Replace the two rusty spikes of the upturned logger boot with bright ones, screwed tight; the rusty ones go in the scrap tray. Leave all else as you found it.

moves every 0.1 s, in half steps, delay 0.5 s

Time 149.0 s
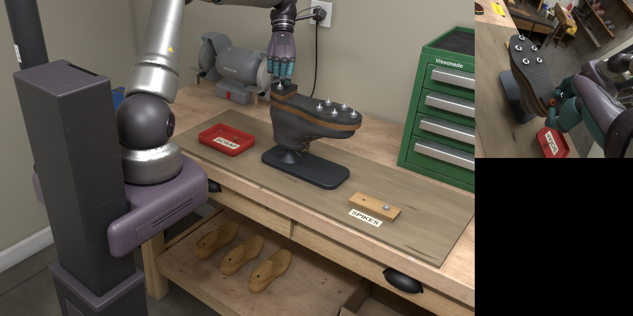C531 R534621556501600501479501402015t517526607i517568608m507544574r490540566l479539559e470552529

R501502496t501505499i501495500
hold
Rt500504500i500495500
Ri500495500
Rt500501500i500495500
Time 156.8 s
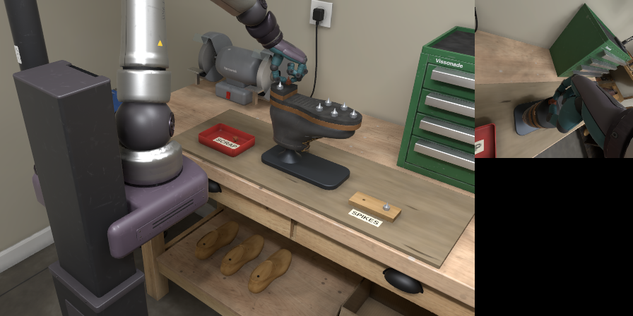C531 R535620555500600500599500514006t518532606i518561609m507544563r490541557l478541552e456523493

R494500501500656500500i500499500
R496500501500656502500m500500503r500501503
R495500503500656502500r500500502l501500502
R498500501500648502500
R498498500497610503500r500500501
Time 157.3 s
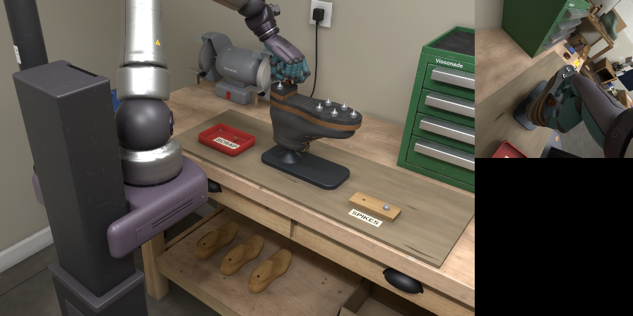C531 R535620555500600501570500429015t518526606i518568608m507544571r490540562l479539556e453537515

hold
R499498496499528504500
R499498498
hold
hold
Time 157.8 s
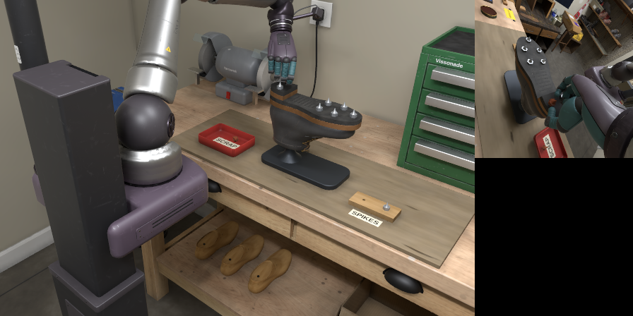C531 R534620556501600501486501401014t518526606i517567608m507544574r490540566l479539560e469553529

R501500496t500505500i501495500
R501502496
Ri500495500
Rt500502500i500495500
Ri500495500
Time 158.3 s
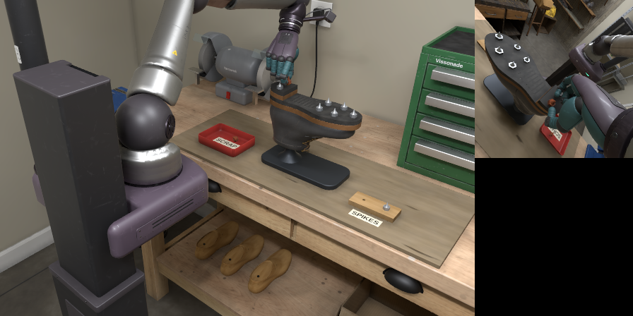C531 R534620556499600500467500406014t518527606i517567608m507544574r490540566l479539560e472555530

Rt500496500i501495500
hold
R501500496500492498500t500502499i500497498l500500499
R501500496500458498500t501508497i501495496m500500497r500500497l500500498
R501498496500418500500t501510496i502493495l501500497
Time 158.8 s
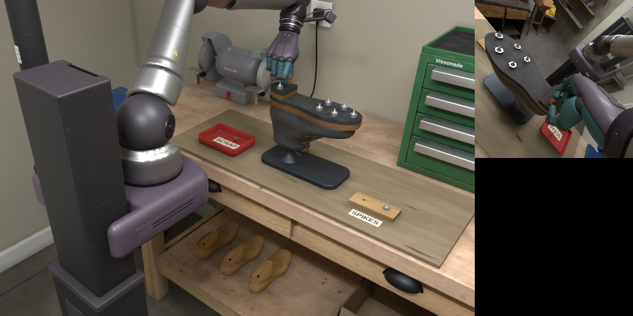C531 R534620556499600500467500406006t518531607i518561608m507544574r490540566l479539560e472555530

R501498494500384500500m500500497r500500497
R501498494500368500500t500508497i501491496m500500497r500500497l501500497
R504498493500360500500t501507497m500500497e422414430
R503498495500360500500m500500497r500500497l500500498
R501498494498372500500m500500497r500500497l500500498
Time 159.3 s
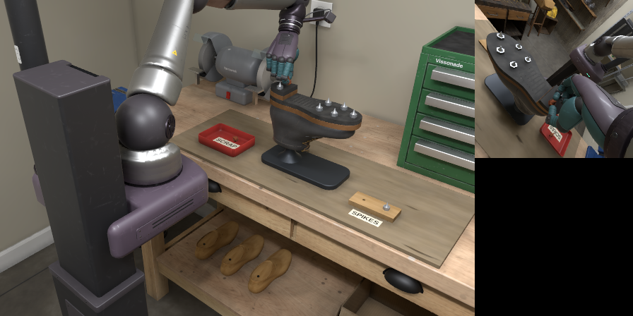C531 R534621556500600500476500403004t518532606i518558607m507544572r490540564l479539558e469553529

R501498496498388500500
R501498496498406500500m500500497r499501498l500501498
R500498498500420500500
R500498498500430500500
R500496498502438500500m500501498r500501499l500501499
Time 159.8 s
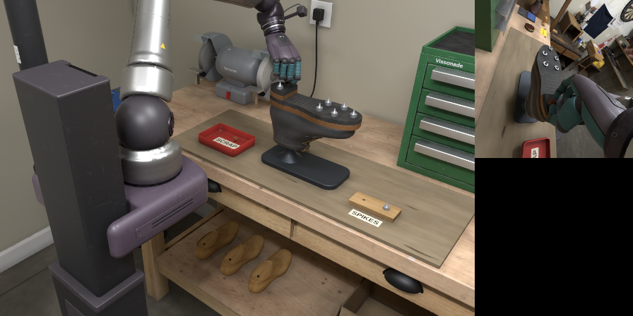C531 R535620555500600501566501425004t518533606i518559608m507544567r491540560l479539554e454538516

R500494498502446500500
R500492498502456500500
R500488498500470500500r500501499l500501499
R500482498
R501476496
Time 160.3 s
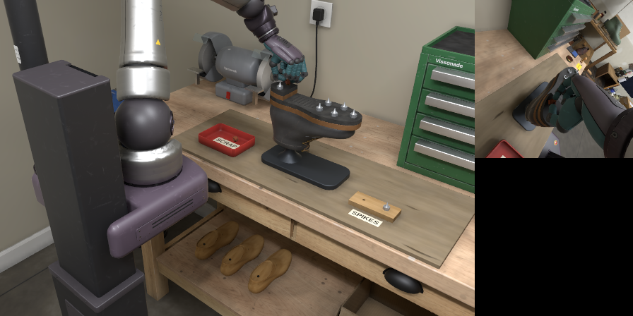C531 R535620555500600499595500468003t518533606i518559608m507544564r490541558l479540552e453528503

R501470496
R501470496
R501474496
hold
hold
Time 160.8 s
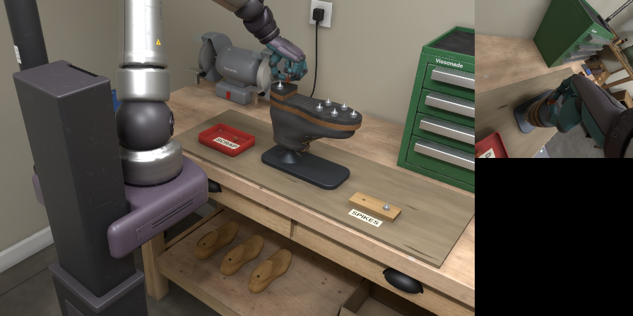C531 R535618555500600500600500492004t518533606i518558608m507545563r490542556l478542551e454525497

R501496496
hold
hold
R484480506504498499500
R460464519509498498500
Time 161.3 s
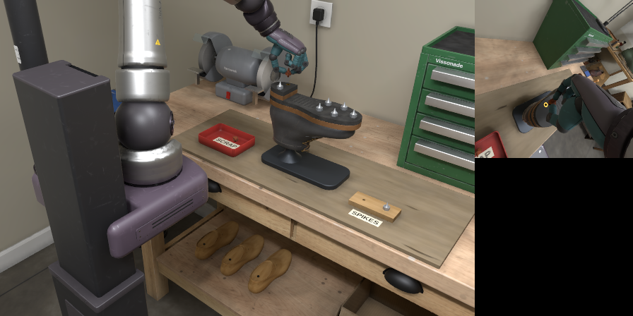C531 R535614555500600500600500492004t518533606i518558608m507545563r490542556l478542551e454524495

R425456540515498495500
R396468555522498493500
R380506564529498491500
R377548565533496489500
R388590557535496490500
R402618550533496489500
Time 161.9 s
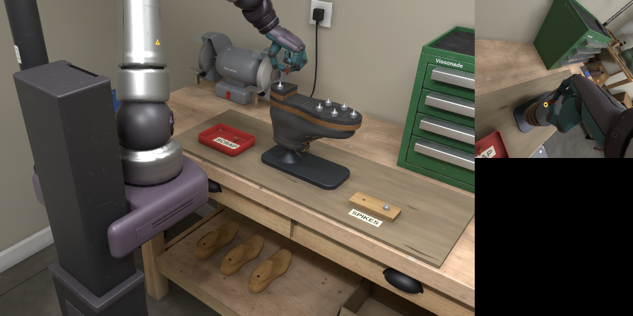C531 R532611557500600502600500493004t518533606i518558608m507545563r490542556l478542551e452522492

R414636541533496491500
R423646537531496491500
R429652532531496491500
R433652529531498491500
R443648523527498492500
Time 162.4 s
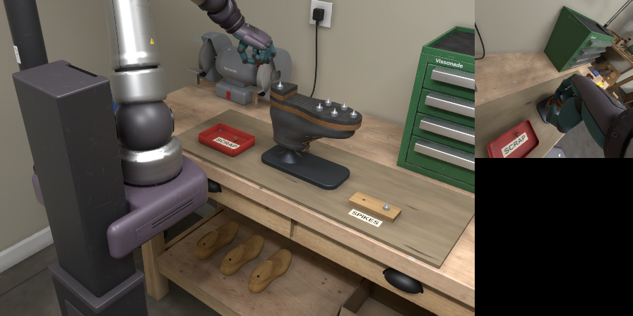C531 R510616570507597521600494494004t518533606i518558608m507545563r490542556l478542551e441524492

R457640518522498495500
R473618510
R486594505
R496558499504500499500
R500532498
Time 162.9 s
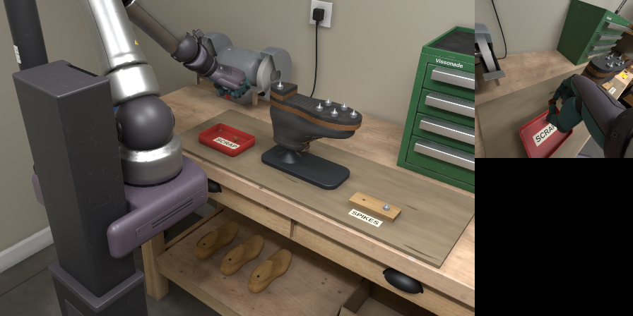C531 R495648579513590542599488495004t518533606i518558608m507545563r490542556l478542551e413547511

hold
R500502498
hold
hold
hold
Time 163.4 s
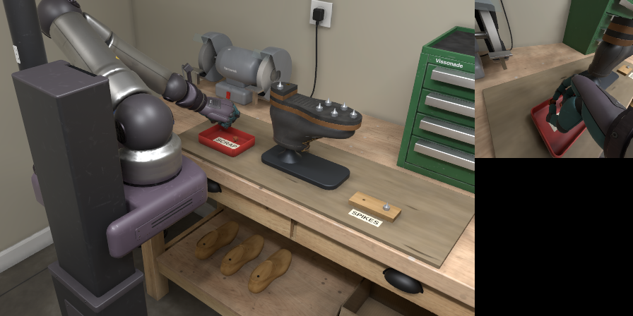C531 R491666581514587548599487495004t518533606i518558608m507545563r490542556l478542551e400570518

R499510498
R497522497
R495534497t499507496r500501499
R495538497
R497536497
R499530496
hold
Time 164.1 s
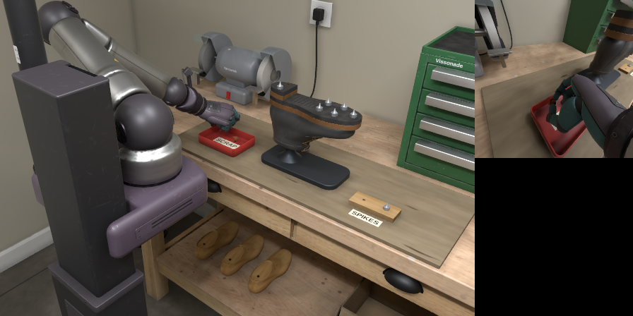C531 R491667581514587548599487495004t518533606i518558608m507545563r490542556l478542551e399572518

R501510496
hold
hold
hold
hold
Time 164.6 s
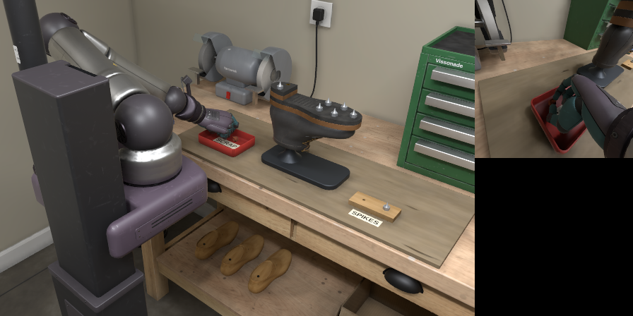C531 R490674581514587548599487494004t517533606i518559608m507545563r490543556l478542551e397579520

R500496498t500503498i501495497
Rt500499500i500499500
Rt500498500i500502500
R500490498t500495500i500504500
R500468498t500492500i499510499m500499503r500499502l500499501
R501438496t500495500i499508499m500499507r500498506l501497503
